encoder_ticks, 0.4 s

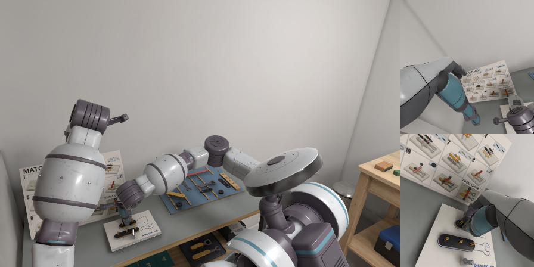R joints 139 -3 -96 90 68 -102 117, 708 250 49, 2 -1 -100, 89 -46 2, 0, tips 21 50 153, 34 68 155, 9 66 153. L joints 145 68 -54 106 82 -96 38, 659 397 449, 24 -8 -97, -97 -4 -24, 119, tips 22 14 152, 30 -130 154, 6 -130 154. Torso joints 270. Base. Camera -164 690 884, 64 -65 -40, -70 -71 3
3625,2019,956,3075,2827,889,3382,0,21,50,153,34,68,155,9,66,153,3692,2819,1434,3250,2979,950,2482,119,22,14,152,30,-130,154,6,-130,154,270,0,0,2048

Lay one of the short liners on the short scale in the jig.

3625,2020,956,3077,2827,889,3383,12,21,42,154,34,74,155,9,74,154,3692,2819,1434,3250,2979,950,2481,119,22,14,152,30,-130,154,6,-130,154,270,0,0,2048
